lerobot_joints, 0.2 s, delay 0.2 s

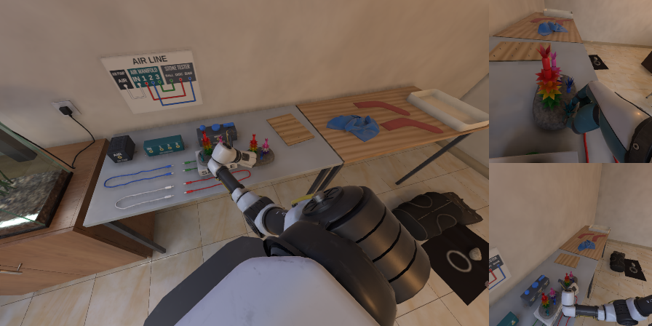R joints 22 6 65 -40 -94 142, 469 -430 42, 36 -35 -87, -70 -72 0, 4, tips 16 33 124, 16 60 125, 7 44 68, -10 41 61, -21 40 54. Torso joints 408. Base. Head -40 51. Camera 54 -52 705, 48 -40 -78, -64 -77 0
{"j1.pos": 22.2, "j2.pos": 6.1, "j3.pos": 65.2, "j4.pos": -40.3, "j5.pos": -93.9, "j6.pos": 141.6, "grip.pos": 4, "thumb_x.pos": 15.6, "thumb_y.pos": 32.5, "thumb_z.pos": 124.1, "index_x.pos": 16.2, "index_y.pos": 59.6, "index_z.pos": 125.4, "middle_x.pos": 6.6, "middle_y.pos": 43.5, "middle_z.pos": 68.1, "ring_x.pos": -9.6, "ring_y.pos": 41.0, "ring_z.pos": 60.6, "little_x.pos": -21.3, "little_y.pos": 40.2, "little_z.pos": 54.5, "t1.pos": 408.2, "forward.pos": 0.0, "left.pos": 0.0, "turn_left.pos": 0.0, "pan.pos": -39.6, "tilt.pos": 50.6}

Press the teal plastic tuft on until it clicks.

{"j1.pos": 21.9, "j2.pos": 5.8, "j3.pos": 66.9, "j4.pos": -40.4, "j5.pos": -95.6, "j6.pos": 141.1, "grip.pos": 10, "thumb_x.pos": 15.5, "thumb_y.pos": 29.5, "thumb_z.pos": 124.1, "index_x.pos": 15.2, "index_y.pos": 64.6, "index_z.pos": 125.4, "middle_x.pos": 6.6, "middle_y.pos": 44.5, "middle_z.pos": 71.2, "ring_x.pos": -9.6, "ring_y.pos": 40.0, "ring_z.pos": 63.7, "little_x.pos": -21.3, "little_y.pos": 38.3, "little_z.pos": 57.6, "t1.pos": 408.2, "forward.pos": -0.1, "left.pos": 0.1, "turn_left.pos": 0.0, "pan.pos": -39.6, "tilt.pos": 50.6}
